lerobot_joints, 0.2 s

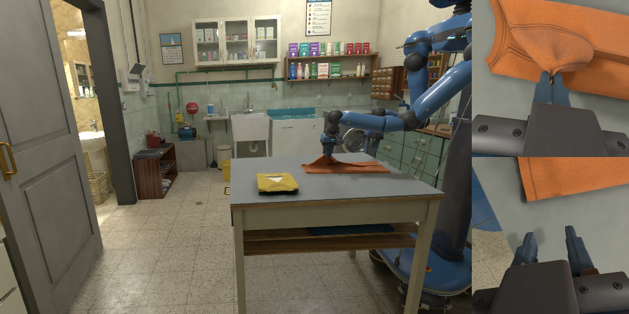R joints -16 -21 131 5 -98 -73, 324 -126 892, 17 14 -98, 98 0 17, 40. L joints -10 34 67 19 -97 -78, 625 50 923, 0 -33 -94, -100 0 0, 4. Torso joints 725. Base. Camera 1032 1379 1298, 7 -96 -27, -100 -6 -5
{"right_j1.pos": -16.1, "right_j2.pos": -21.4, "right_j3.pos": 131.1, "right_j4.pos": 4.8, "right_j5.pos": -97.9, "right_j6.pos": -73.3, "right_grip.pos": 43, "left_j1.pos": -9.5, "left_j2.pos": 34.0, "left_j3.pos": 67.0, "left_j4.pos": 19.2, "left_j5.pos": -97.2, "left_j6.pos": -77.7, "left_grip.pos": 5, "t1.pos": 725.1, "forward.pos": 0.0, "left.pos": 0.0, "turn_left.pos": 0.0}

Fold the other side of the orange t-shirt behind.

{"right_j1.pos": -16.0, "right_j2.pos": -21.5, "right_j3.pos": 131.1, "right_j4.pos": 4.9, "right_j5.pos": -97.8, "right_j6.pos": -73.4, "right_grip.pos": 43, "left_j1.pos": -11.2, "left_j2.pos": 35.1, "left_j3.pos": 67.5, "left_j4.pos": 19.7, "left_j5.pos": -98.4, "left_j6.pos": -75.4, "left_grip.pos": 6, "t1.pos": 725.1, "forward.pos": 0.0, "left.pos": 0.0, "turn_left.pos": 0.0}
